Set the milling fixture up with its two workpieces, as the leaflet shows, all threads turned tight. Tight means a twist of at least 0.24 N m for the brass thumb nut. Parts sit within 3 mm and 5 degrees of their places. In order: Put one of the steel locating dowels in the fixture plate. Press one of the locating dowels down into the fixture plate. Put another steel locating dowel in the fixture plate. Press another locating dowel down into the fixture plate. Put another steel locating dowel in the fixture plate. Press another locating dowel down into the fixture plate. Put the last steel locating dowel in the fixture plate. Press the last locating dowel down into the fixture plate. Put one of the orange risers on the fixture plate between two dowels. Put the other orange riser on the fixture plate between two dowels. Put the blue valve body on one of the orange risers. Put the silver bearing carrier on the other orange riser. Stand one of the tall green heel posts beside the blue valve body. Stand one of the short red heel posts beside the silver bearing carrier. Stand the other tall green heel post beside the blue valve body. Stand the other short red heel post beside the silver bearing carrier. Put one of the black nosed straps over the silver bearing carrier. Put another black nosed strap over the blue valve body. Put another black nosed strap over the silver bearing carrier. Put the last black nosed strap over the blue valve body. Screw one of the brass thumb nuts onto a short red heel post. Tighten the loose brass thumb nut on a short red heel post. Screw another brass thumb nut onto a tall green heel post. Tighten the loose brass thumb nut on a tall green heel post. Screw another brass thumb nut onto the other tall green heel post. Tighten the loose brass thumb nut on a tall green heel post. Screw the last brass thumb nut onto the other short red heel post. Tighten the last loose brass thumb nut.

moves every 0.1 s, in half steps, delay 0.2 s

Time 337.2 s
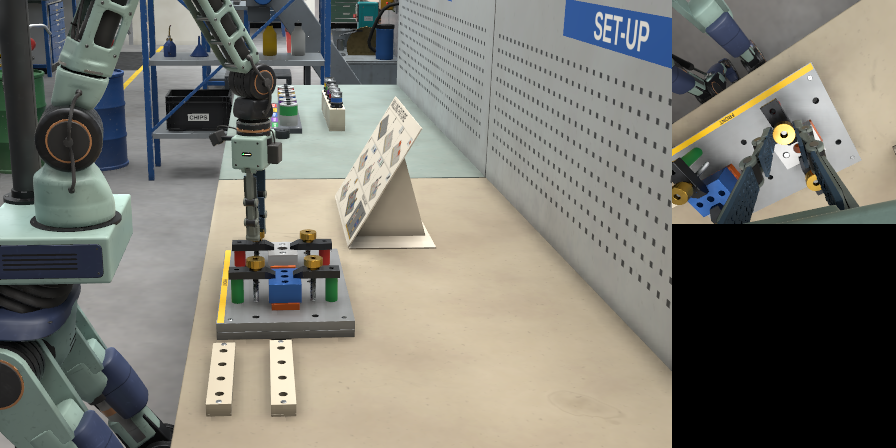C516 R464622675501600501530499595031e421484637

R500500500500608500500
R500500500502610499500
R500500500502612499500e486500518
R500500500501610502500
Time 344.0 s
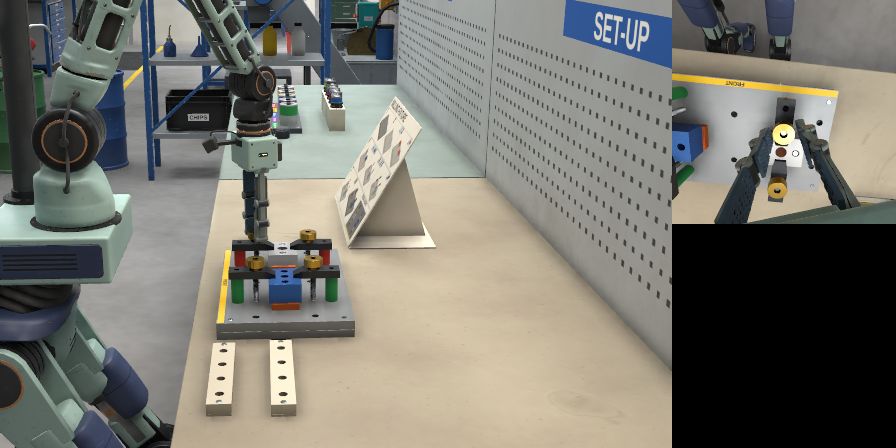C516 R464622675501600501459500591034e424485634

R500500500501592502500
R500500500503604501494
R500500500502610499500
R500500500500610500500
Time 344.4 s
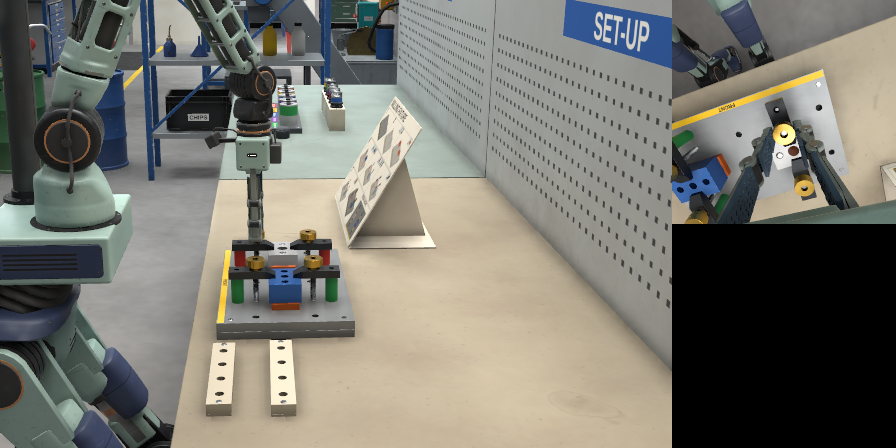C516 R464622675500600501509499600031e422484636

R500500500500612500500
R500500500500612500500
R500500500501608502500
R500500500503608501500
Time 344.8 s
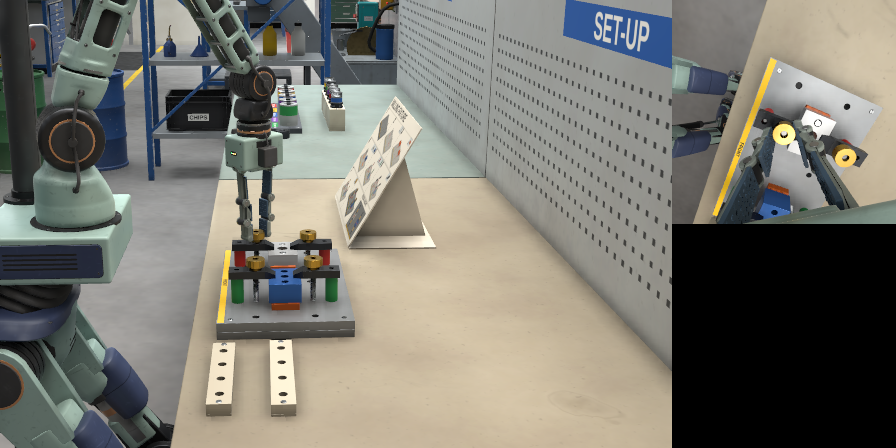C516 R464623675501600501581499559031e420484640

R500500500502612499500
R500500500500612500500e487500520
R500500500501612502500
R500500500501610502500
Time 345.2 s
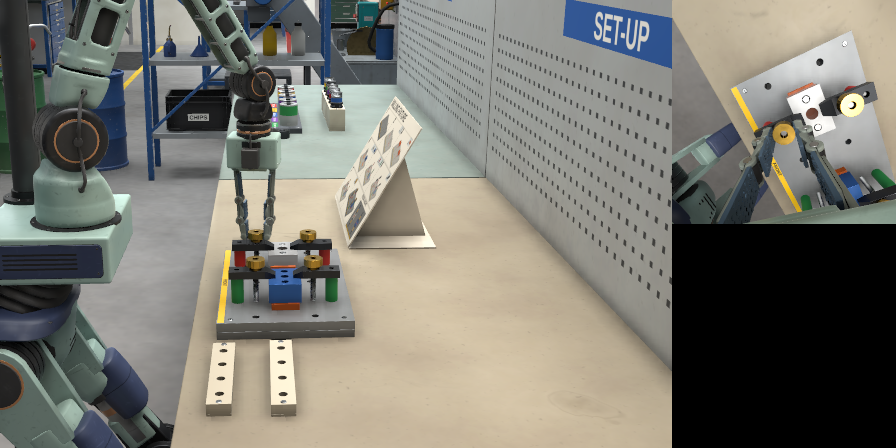C516 R464623675501600501598499481031e418484642

R500500500501610502500
R500500500501612502500
R500500500500610500500
R500500500502612499500
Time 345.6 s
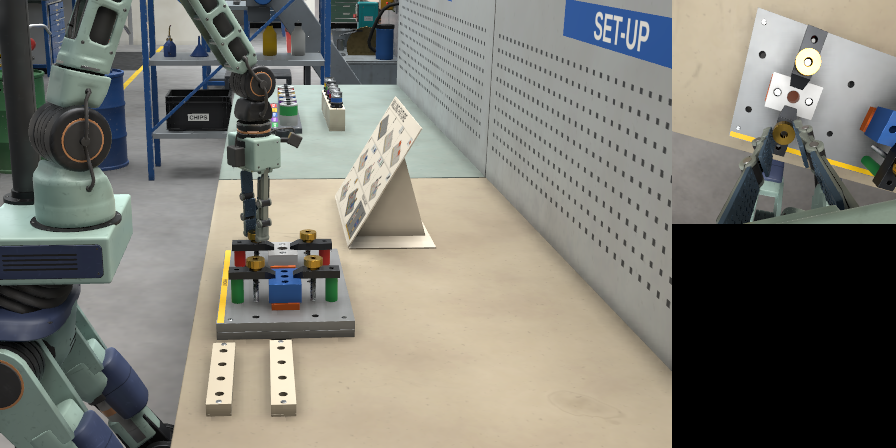C516 R464623675501600501560500420031e416484646

R500500500502610499500
R500500500501608502500
R500500500501610502500
R500500500500608500500
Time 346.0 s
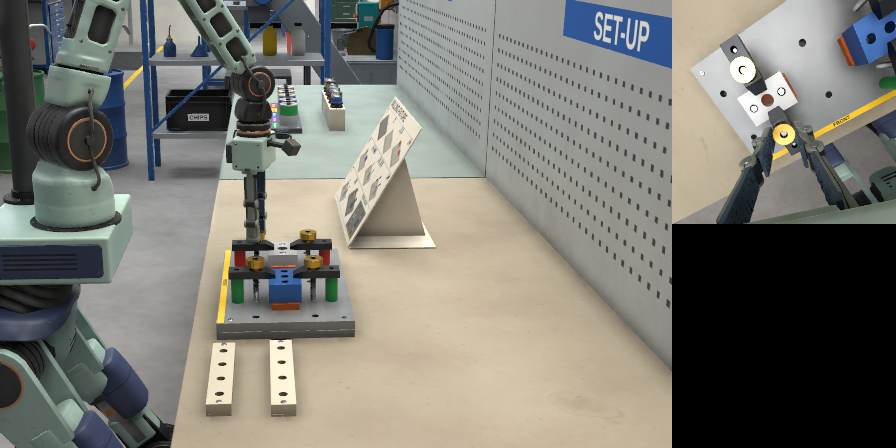C516 R464623675501600501471501404031e415484648

R498500501500610500500
R498500501500612500500e484502521
R498500501500610500500
R500500500500610500500
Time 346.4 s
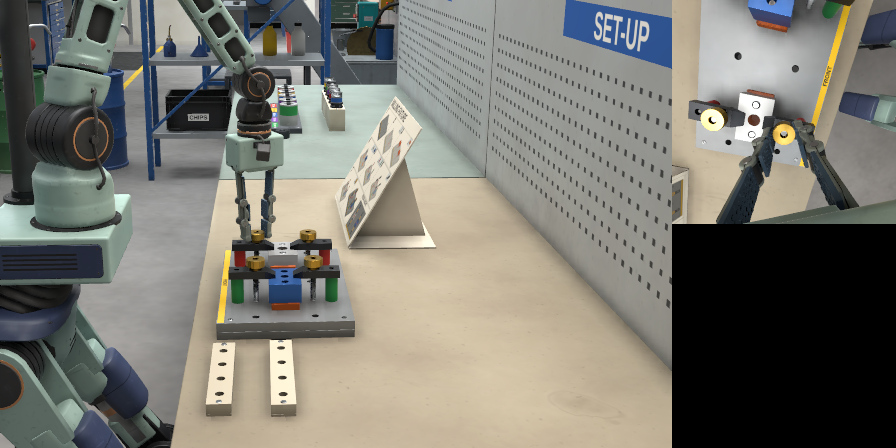C516 R464623675500600501415501448031e413485651

R500500500500610500500
R498500501500608500500
R498500501501612502500
R498500501503602501500
